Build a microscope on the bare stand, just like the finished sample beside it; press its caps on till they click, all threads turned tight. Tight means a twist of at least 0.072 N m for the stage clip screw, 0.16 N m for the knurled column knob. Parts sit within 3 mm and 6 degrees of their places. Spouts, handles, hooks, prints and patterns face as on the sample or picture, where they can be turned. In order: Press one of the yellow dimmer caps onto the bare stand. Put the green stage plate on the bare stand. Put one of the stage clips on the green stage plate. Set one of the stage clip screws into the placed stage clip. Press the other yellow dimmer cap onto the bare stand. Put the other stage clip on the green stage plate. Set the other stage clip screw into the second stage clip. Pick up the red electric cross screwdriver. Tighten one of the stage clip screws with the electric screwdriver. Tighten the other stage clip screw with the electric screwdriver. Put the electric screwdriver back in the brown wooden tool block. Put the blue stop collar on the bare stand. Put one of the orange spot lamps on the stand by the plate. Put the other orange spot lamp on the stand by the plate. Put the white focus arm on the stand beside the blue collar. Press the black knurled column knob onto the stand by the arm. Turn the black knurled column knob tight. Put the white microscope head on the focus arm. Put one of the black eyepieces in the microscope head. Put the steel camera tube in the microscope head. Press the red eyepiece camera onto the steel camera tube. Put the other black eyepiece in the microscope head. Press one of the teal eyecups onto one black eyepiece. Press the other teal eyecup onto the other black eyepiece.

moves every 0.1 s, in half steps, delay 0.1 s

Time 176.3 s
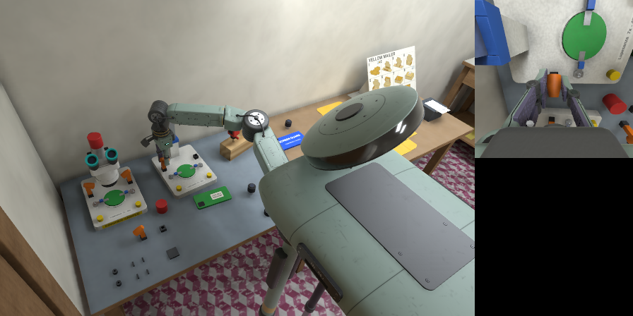C543 R438737494500600500556500417022e527676482

hold
hold
hold
hold
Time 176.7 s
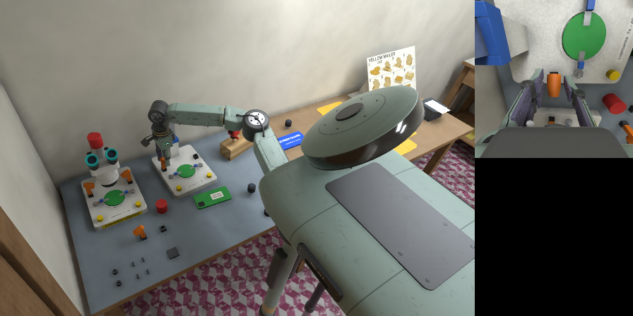C543 R438736494500600500556500417035e527676482

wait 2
R500480500
R500456498
R500436496
R501432486500500500508
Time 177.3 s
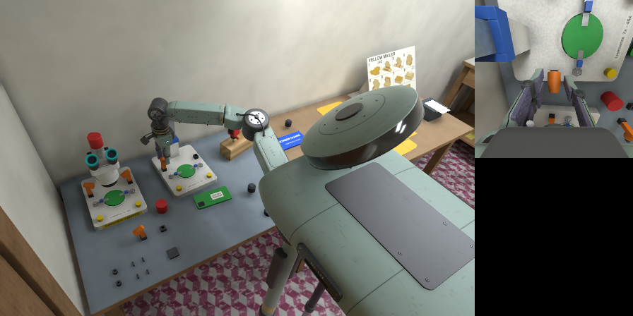C543 R438730494500600500556500417035e527673481

R502444452500502500500
R504466414
R503490390500502500500
R497508386
